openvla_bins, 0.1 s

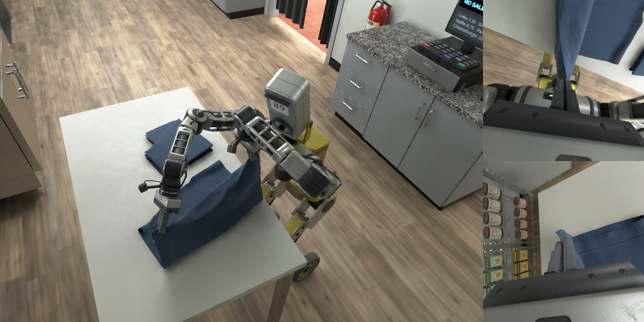R -266 226 1121, -22 97 12, -55 -23 80, 3. L 40 -16 1234, 14 59 80, -60 -59 54, 2. Base. Camera 1937, 3 -70 -72

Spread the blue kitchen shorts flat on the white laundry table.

126 127 130 128 128 127 0 124 127 132 128 128 128 0 128 128 128
